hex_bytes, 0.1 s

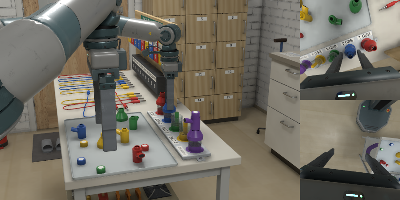R -92 289 694, 0 100 0, -23 0 97, 128. L 66 459 1351, 0 100 0, -6 0 100, 59. Base. Camera 540, 0 31 95, 100 1 0

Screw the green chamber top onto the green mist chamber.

80080080080080080000083580F76A7FF802767807800800800
